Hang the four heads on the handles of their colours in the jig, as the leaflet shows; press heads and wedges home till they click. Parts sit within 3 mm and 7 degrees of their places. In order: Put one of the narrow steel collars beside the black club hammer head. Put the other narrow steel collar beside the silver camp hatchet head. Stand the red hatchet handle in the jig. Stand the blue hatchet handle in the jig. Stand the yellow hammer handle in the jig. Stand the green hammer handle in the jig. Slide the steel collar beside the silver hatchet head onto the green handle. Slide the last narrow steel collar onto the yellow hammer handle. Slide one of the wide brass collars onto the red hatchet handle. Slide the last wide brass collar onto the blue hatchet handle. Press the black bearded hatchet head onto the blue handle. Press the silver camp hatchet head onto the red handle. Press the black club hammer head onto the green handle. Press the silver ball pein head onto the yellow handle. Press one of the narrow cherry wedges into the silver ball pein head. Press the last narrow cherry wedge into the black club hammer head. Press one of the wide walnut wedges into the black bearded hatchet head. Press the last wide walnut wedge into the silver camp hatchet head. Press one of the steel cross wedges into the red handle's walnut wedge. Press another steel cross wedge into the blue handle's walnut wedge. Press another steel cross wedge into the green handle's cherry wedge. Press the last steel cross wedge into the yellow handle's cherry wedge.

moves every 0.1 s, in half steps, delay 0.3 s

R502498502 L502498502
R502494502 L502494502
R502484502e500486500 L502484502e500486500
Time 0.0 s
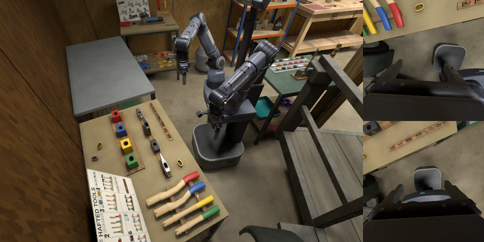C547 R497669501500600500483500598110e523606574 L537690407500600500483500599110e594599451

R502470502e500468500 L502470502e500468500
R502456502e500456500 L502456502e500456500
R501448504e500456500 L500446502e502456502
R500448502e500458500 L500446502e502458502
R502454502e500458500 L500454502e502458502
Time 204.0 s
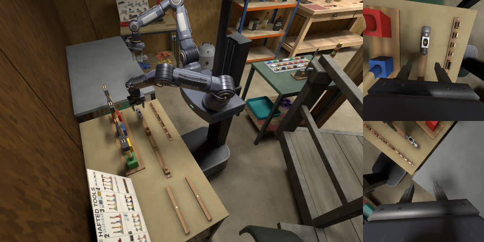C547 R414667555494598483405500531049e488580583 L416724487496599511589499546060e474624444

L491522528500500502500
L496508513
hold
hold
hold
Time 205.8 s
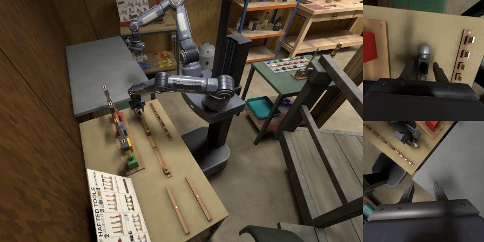C547 R414667555494598483405500531049e488580583 L411746497494599512589500545051e470644455

L502512500
hold
hold
L504498499
L504498499500500500460
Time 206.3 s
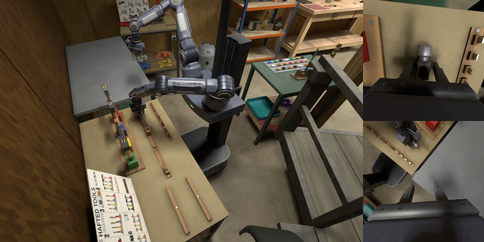C547 R414667555494598483405500531049e488580583 L411751497494599512589500545051e470648456

L502498498500500500460
L502498498500500500460
hold
L504498499500500500462
hold
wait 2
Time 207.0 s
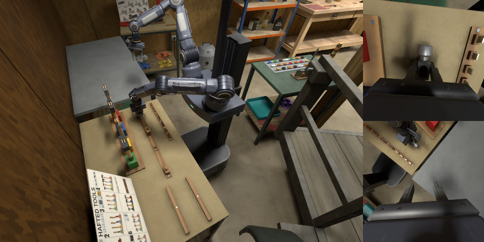C547 R414667555494598483405500531049e488580583 L411751497494599512589500545029e470648456

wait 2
L502482500
L502464500
R504498499 L500444500
L502436500
L501418496
L502406487
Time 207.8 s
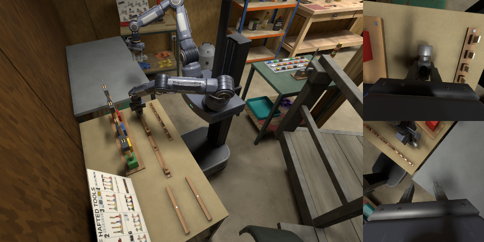C547 R414667555494598483405500531049e488580583 L411747497494599512589500545029e470646455

L502398477e512434465
L503394467
L504398453
L504402442
L507412432
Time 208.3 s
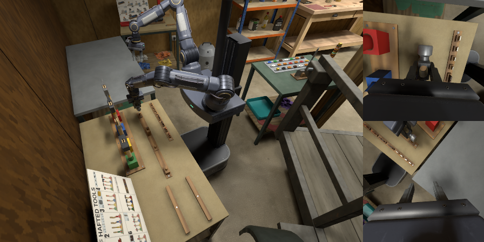C547 R414667555494598483405500531049e488580584 L411722493494599512589500545029e473626448

L505420422
L505430412
L507438408
L508442401
L506446404
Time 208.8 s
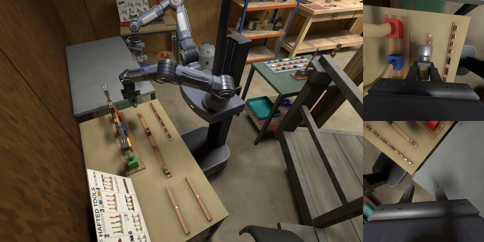C547 R414667555494598483405500531049e488580584 L412700474494599512589500545029e480612434

L508448401
L507446399
L508446401
L506448406
L507452410
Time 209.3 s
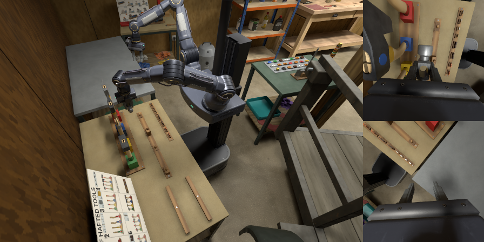C547 R414667555494598483405500531049e488580584 L413686448494599512589500545029e489605419

L505458424
L505468444
L504478463
L505488481
hold
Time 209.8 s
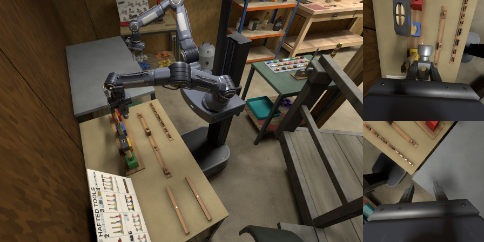C547 R414667555494598483405500531049e488580584 L413675427494599512589500545029e494603412

hold
hold
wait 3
L490496491
L477496486
L468498481
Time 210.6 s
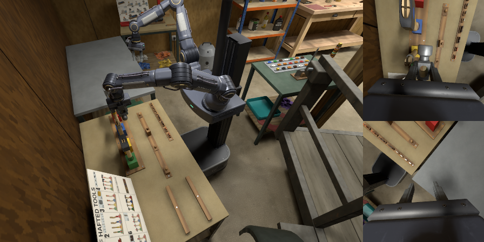C547 R414667555494598483405500531049e488580584 L414674424494599512589500545029e495603411

L464500482
L468504481
L475506484
L486508492
L497510496
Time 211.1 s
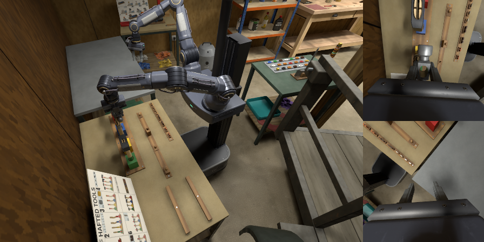C547 R414667555494598483405500531049e488580584 L406675421494599512589500545029e487612415

L504510499
L504510499
L502508500502502500500
L504506499
L504502499
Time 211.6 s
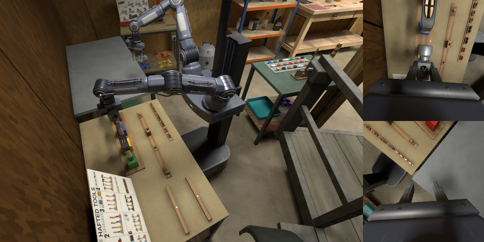C547 R414667555494598483405500531049e488580584 L403679419494599512589500545029e485615415

hold
hold
hold
hold
L504496499
L504502499
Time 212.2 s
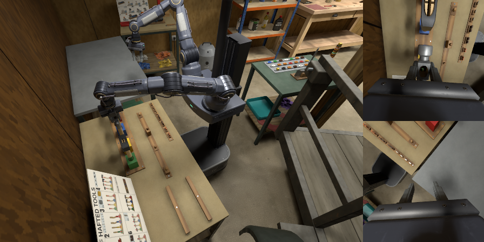C547 R414667555494598483405500531049e488580584 L403681419494599513590499544029e485616415

L504506499
L504508499500498500500
L504506499
L504506499
L504506499500500502500
L504508499
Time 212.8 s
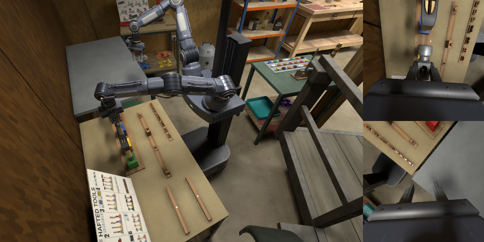C547 R414667555494598483405500531049e488580584 L403683419494599513589499545029e485617415

L504506497
L504506499
L504506499
L504506499
L504508499
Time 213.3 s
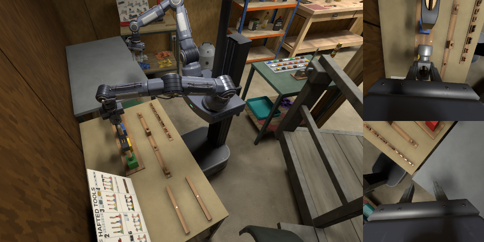C547 R414667555494598483405500531049e488580584 L403686419494599513589500545029e485617414

L504514499
L502518500
L502522500
L504528499
L506532499
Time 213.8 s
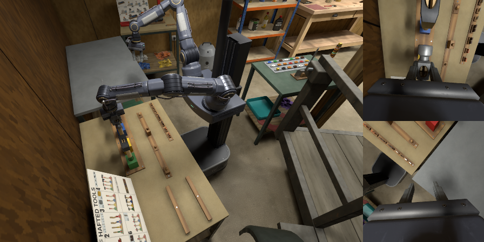C547 R414667555494598483405500531049e487580584 L403687419493599513589500545029e485618414

L502496498500500500500
L502496500
hold
hold
hold
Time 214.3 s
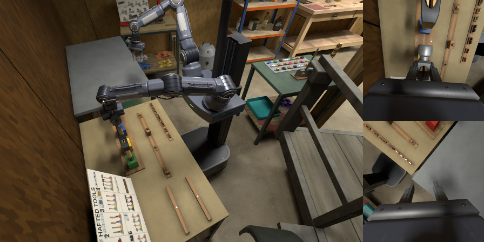C547 R413668555494598483405500531049e487580584 L403687419494599513589500545029e484618414

hold
L502500500500500500522
hold
hold
L504500499
hold
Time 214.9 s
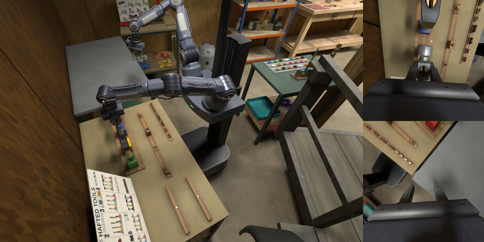C547 R414667555494598483405500531049e488580584 L403687419493599512589500545029e485617414

L504498499
hold
hold
hold
L502480500
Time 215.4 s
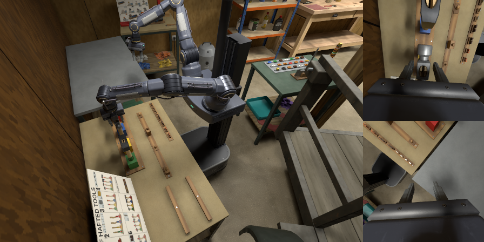C547 R414667555494598483405500531049e488580584 L403687419493599512589500545051e485617414

L504460499
L504440501
L509432503
L527432516500500498500
L550450530497500496500
R504498499 L566496540
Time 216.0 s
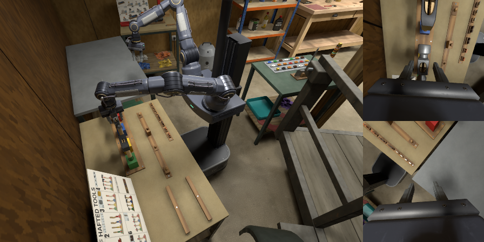C547 R414667555494598483405500531049e488580584 L403678419493599512589500545051e486613415

L570544541496500499500
L572572541495500497500
L568576543
L566574542498500498500
L568576541498500498500
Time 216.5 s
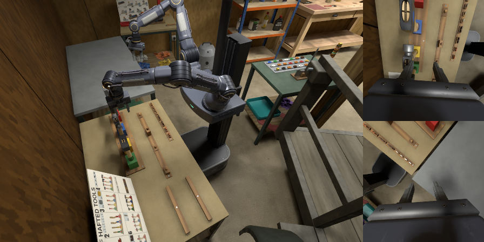C547 R414667555494598483405500531049e488580584 L417677428495599509589500545051e497600413

L568576543495500497500
L566574542
L566576542498500498500
L568576541498500498500e484508513
L568576541495500497500
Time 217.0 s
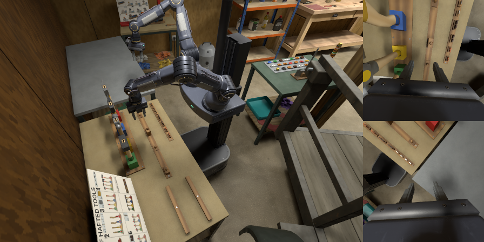C547 R414667555494598483405500531049e487580584 L434697439497600506589500545051e499597414

L568576543
L568576543496500499500
L566572540496500499500
L559566537
L552558532498500498500
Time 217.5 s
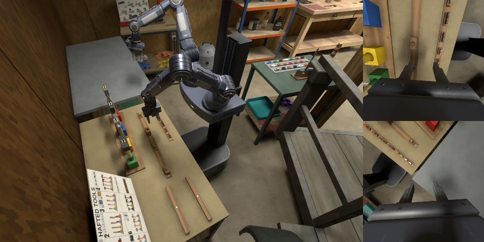C547 R414667555494598483405500531049e487580584 L450716449499600503589500545051e494598419

L539544524
L527528516
L513512506500500500500
L506504501
hold
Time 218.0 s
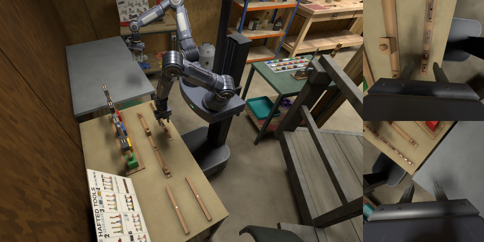C547 R414667555494598483405500531049e487580584 L465734459500600500589500545051e485603435

hold
hold
hold
hold
L504498499500500500472
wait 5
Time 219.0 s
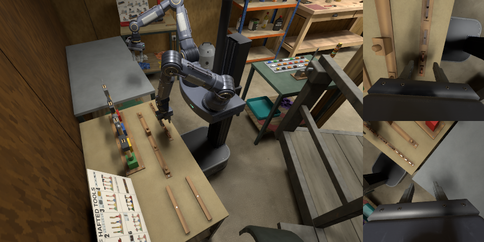C547 R414667555494598483405500531049e487580584 L466735459500600500589499545051e484603436

hold
hold
L502508500
L502522500
L502534500
L502538500
